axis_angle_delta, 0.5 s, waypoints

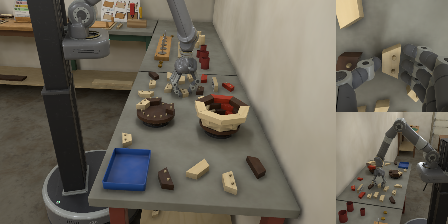R 523 -123 31, 0 0 -100, -100 4 0, 38, tips 0 -33 176, 30 29 178, 0 29 178, -30 30 178. Base. Camera 153 -1326 610, 20 85 -49, 98 -22 3

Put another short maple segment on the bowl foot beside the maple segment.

position: 0.0 0.0 -0.3; rotation: -0.15 -0.25 0.96 0.4; gripper: 3.3; thumb: 0.0 0.2 0.0; index: 0.0 -0.5 0.0; middle: 0.0 -0.2 0.0; ring: 0.0 -0.8 0.0
base: 0.0 0.0 0.0
